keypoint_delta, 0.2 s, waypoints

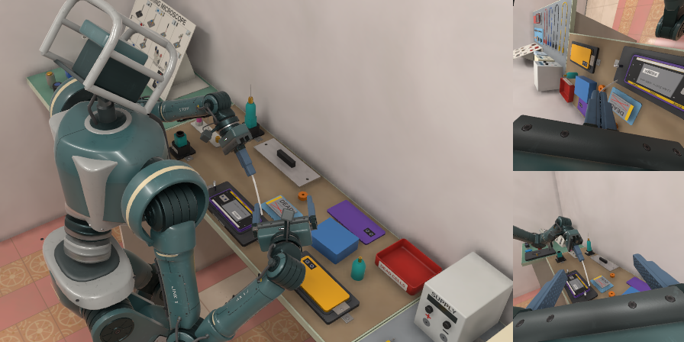R 65 928 993, 1 7 100, 98 -20 0, 110. L -13 1039 1249, 44 65 -62, -37 76 53, 0. Base. Camera 1203, 0 64 77, 100 0 0

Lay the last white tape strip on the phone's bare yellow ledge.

R500500500 L499508497498503503502496498 B500500500
